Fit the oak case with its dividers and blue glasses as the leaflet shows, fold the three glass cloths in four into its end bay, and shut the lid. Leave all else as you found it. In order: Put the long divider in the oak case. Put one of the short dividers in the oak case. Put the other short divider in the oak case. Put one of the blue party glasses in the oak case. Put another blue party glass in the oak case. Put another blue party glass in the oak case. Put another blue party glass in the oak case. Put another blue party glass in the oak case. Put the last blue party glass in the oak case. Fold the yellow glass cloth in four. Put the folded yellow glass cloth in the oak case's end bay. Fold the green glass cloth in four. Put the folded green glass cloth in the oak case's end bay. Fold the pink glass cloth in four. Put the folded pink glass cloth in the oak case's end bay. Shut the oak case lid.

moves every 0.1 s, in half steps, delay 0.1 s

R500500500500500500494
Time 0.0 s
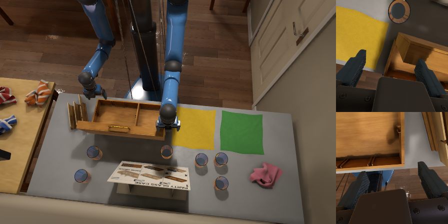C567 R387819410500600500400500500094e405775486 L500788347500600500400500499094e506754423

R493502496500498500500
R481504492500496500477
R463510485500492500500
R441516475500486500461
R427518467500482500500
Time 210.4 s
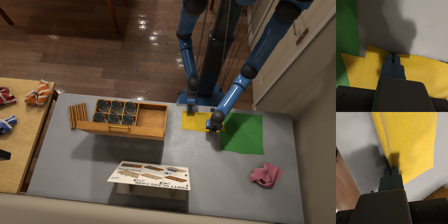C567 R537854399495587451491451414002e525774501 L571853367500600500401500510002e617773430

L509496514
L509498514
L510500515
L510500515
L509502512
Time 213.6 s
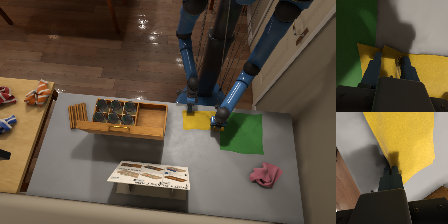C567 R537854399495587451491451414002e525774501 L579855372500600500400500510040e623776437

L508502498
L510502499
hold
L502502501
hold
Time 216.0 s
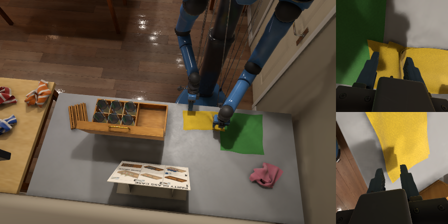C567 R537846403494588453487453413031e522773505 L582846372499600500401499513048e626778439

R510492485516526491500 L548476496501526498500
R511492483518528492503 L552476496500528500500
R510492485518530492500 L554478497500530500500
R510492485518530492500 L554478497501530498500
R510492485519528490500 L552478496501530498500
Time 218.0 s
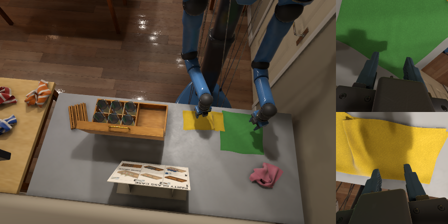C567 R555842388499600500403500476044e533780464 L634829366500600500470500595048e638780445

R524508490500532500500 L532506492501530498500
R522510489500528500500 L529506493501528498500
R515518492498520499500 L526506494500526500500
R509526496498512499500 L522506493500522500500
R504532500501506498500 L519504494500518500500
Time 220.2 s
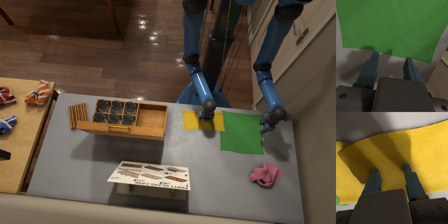C567 R560855385500600500400500503044e535780459 L646831363500600500510500599048e640779442

hold
R500502500499500502497
hold
R500502500500500500493
hold
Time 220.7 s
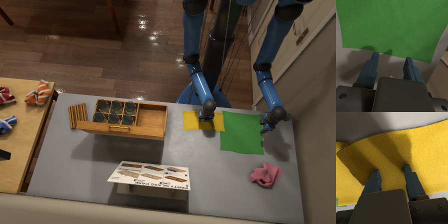C567 R560856385499600500400499503037e535780459 L646831363500600500510500599048e640779442

R500500500500500500496
R500502500
R500504500
hold
R500504500
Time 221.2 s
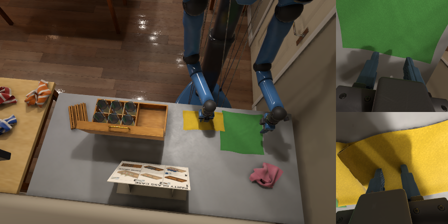C567 R560856385500600500400500503034e535780459 L646831363500600500510500599048e640779442

hold
hold
hold
hold
R499506502
hold
R500504500
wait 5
R499506502
hold
R499504502
hold
hold
hold
R500506500
hold
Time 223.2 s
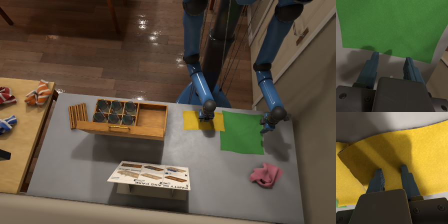C567 R560856385500600500400500503033e535780459 L646831363500600500510500599048e640779442

R499504502
hold
hold
hold
R499506502
hold
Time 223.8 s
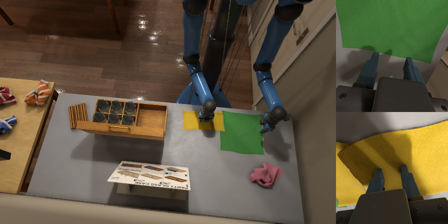C567 R560856385500600500400500503034e535780459 L646831363500600500510500599048e640779442

hold
R500504500
hold
hold
R499506502
hold
R499504502
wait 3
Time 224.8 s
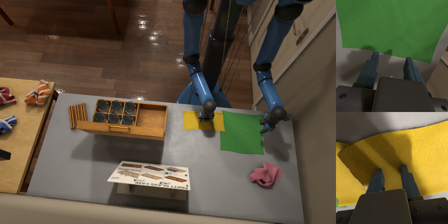C567 R560856385500600500400500503034e535780459 L646831363500600500510500599048e640779442

R499506502
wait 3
R499504502
hold
hold
R499506502
hold
R499504502500500500496
hold
hold
R499506502500500500497
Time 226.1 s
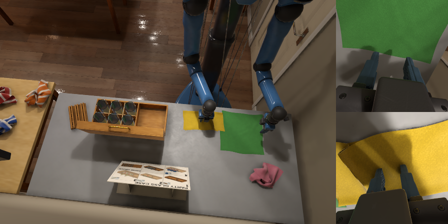C567 R560856385500600500400500503030e535780459 L646831363500600500510500599048e640779442

hold
R499506502502500501497
R499504502
hold
R501506503500500500496
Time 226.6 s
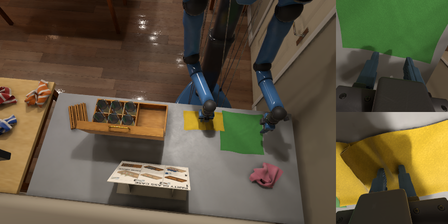C567 R560856385500600500400500503025e535780459 L646831363500600500510500599048e640779442

hold
hold
hold
R499506502501500498495
hold
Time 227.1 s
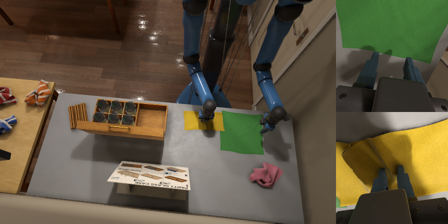C567 R560856385500600500400500503018e535780459 L646831363500600500510500599048e640779442

hold
hold
R499504502502500501496
hold
R501506503500500500497
hold
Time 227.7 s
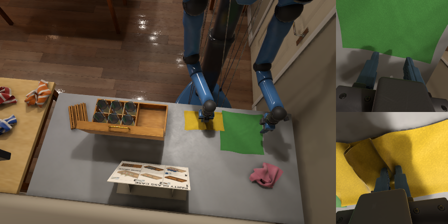C567 R560856385500600500400500503012e535780459 L646831363500600500510500599048e640779442

R498504504500500500497
hold
R499506502
hold
R499506502502500501497
hold
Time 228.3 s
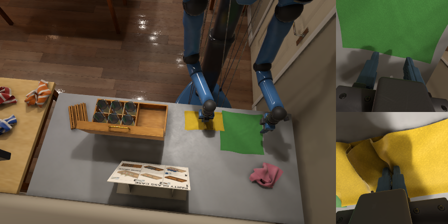C567 R560856385500600500400500503003e535780459 L646831363500600500510500599048e640779442

R501506503500500500505
hold
R499506502500500500495
hold
hold
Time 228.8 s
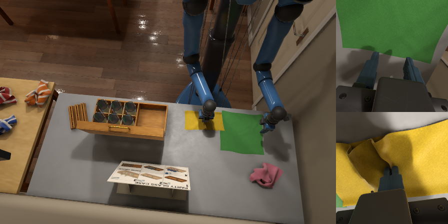C567 R560856385500600500400500503005e535780459 L646831363500600500510500599048e640779442

hold
hold
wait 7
R498504504
R498500504
R499492502
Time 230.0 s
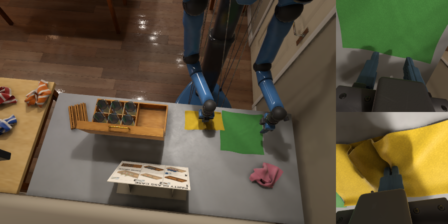C567 R560856385500600500400500503002e535780459 L646831363500600500510500599048e640779442

R501486503
R502482501
R500480500
R500478500
R500480500
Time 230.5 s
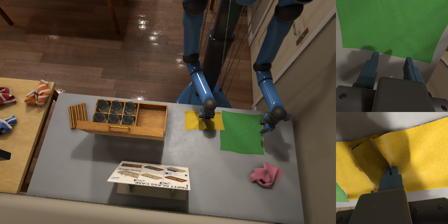C567 R560851385500600500400500503002e534780460 L646831363500600500510500599048e640779442

R499482502
R500482500
R500486500
R500492500
R500496500
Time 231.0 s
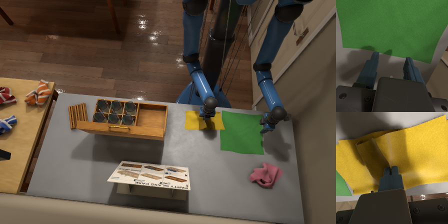C567 R560847385500600500400500503002e534780461 L646831363500600500510500599048e640779442

hold
hold
R500506500
R500514500
R500518500
R500520500
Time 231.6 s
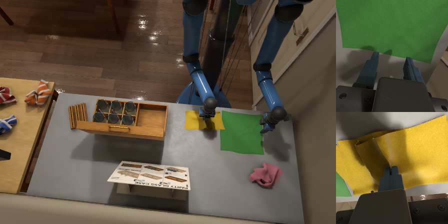C567 R560849385500600500400500503002e534780460 L646831363500600500510500599048e640779442

R500520500
R500516500
hold
hold
hold
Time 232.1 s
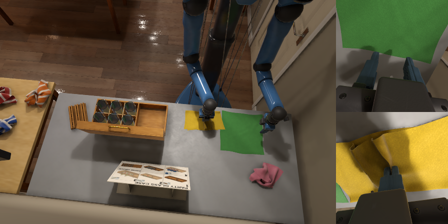C567 R560853385500600500400500503002e534780460 L646831363500600500510500599048e640779442

R500500500501500498540
R500500500501500498540
R500500500500500500540
R500500500500500500540
R500500500500500500540
hold
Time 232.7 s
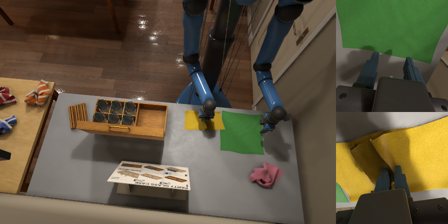C567 R560853385501600500400501503028e534780460 L646831363500600500510500599048e640779442

hold
hold
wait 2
R499498502
R499496506500502500506
R499492511
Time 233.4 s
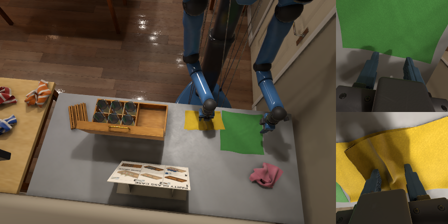C567 R560853386500600500400500504046e534780460 L646831363500600500510500599048e640779442

R499488515500502500510
R499490520
R500492521500502500500
R500498521
R499502522
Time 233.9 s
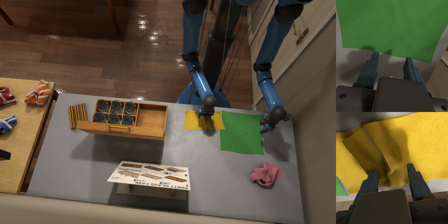C567 R560851391500600500400500505056e533780465 L646831363500600500510500599048e640779442

R500506521
R499508518
R501512512
R500516504
R499514502
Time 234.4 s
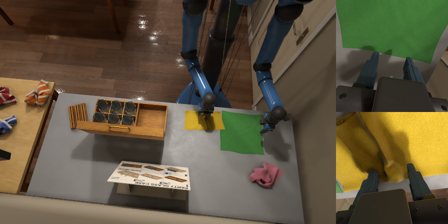C567 R560854395500600500400500505056e532781468 L646831363500600500510500599048e640779442

R500508500
hold
hold
R500500500
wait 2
R500500500
R500502500
hold
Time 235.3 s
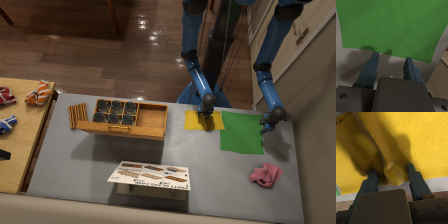C567 R560855395500600500400500505056e532781468 L646831363500600500510500599048e640779442

R500502500500500500492
hold
hold
R502502501
hold
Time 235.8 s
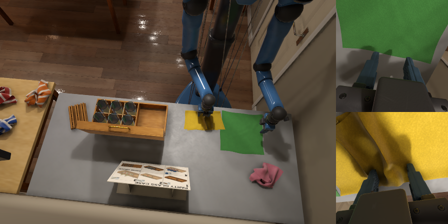C567 R560855395500600500400500505048e532781468 L646831363500600500510500599048e640779442

R500502500
R500502500500500500492
hold
R499502502
R499504502
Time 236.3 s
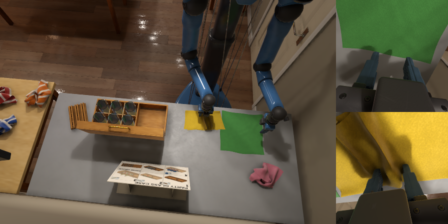C567 R560856395500600500400500505040e532781468 L646831363500600500510500599048e640779442

R500504500500500500492
hold
R499504502
hold
R499504502500500500492
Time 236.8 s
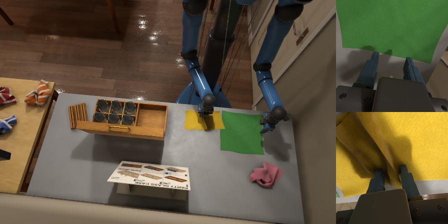C567 R560856395500600500400500505032e532781467 L646831363500600500510500599048e640779442

hold
R499504502502500501497
hold
R499504502500500500494
hold
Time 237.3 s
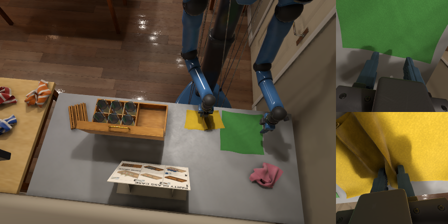C567 R560856395500600500400500505017e532781467 L646831363500600500510500599048e640779442

hold
hold
R499504502500500500493
hold
R499502502502500501494
R499504502502500501494
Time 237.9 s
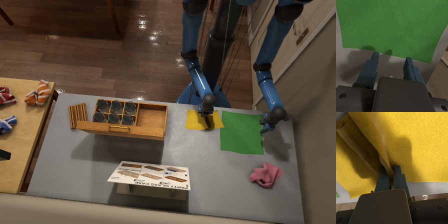C567 R560856395500600500400500505012e532781468 L646831363500600500510500599048e640779442

R500504500500500500495
R501504503500500500495
R499504502500500500495
hold
hold
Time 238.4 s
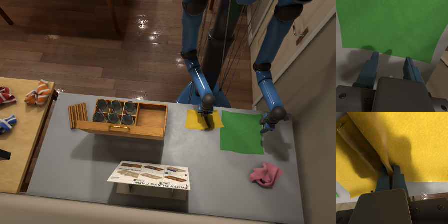C567 R560856395500600500400500505010e532781468 L646831363500600500510500599048e640779442

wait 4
R499500502
R499496502
R500488500
R500478500
R502474501
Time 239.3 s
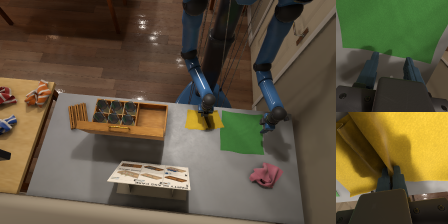C567 R560854395500600500400500505006e532781468 L646831363500600500510500599048e640779442

R501476503
R500476500
R500474500
R500476500500500500490
R500478500
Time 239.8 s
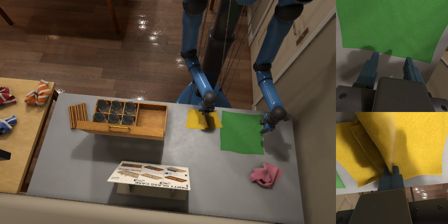C567 R560847395500600500400500505004e531781469 L646831363500600500510500599048e640779442

R500482500
R500488500
hold
hold
hold
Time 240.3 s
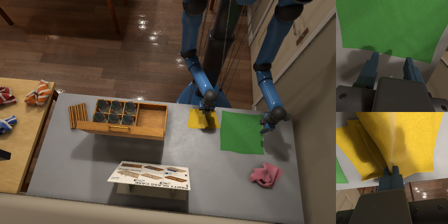C567 R560844395500600500400500505004e531781469 L646831363500600500510500599048e640779442

R500498500
R500494500
R501490498
R499486497
R499480497
R500476500
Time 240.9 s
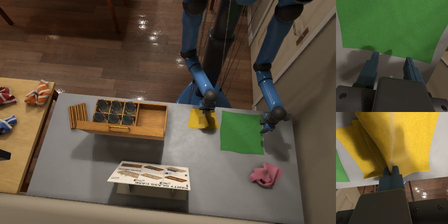C567 R560841395500600500400500505004e531781469 L646831363500600500510500599048e640779442

R501474498
R498474499
R497472496
R497472496
R496474495
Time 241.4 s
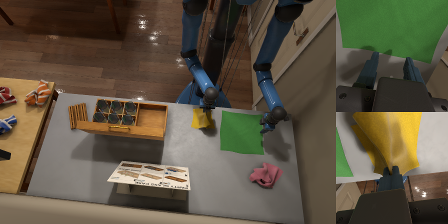C567 R560833394500600500400500505004e531781468 L646831363500600500510500599048e640779442

R494474494502502501500
R493474492
R491476491500502500500
R490476490500504500500
R489476492500504500500
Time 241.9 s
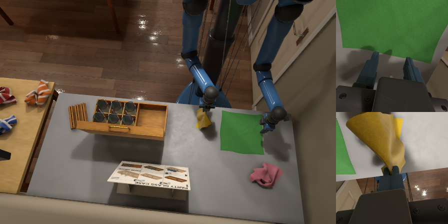C567 R558827392500600501400500507004e532781466 L646831363500600500510500599048e640779442

R490476493
R490478493500502500500
R492482493
R494486494500502500500
R496490495
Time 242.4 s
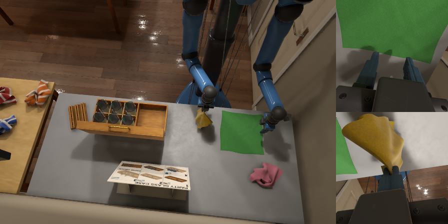C567 R555821390500600501400500509004e533780464 L646831363500600500510500599048e640779442

R497494496500502500500
hold
R500498500
hold
hold
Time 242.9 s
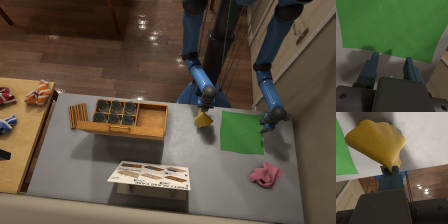C567 R555821389500600501401500510004e533780463 L646831363500600500510500599048e640779442

hold
hold
hold
hold
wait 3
R497500501
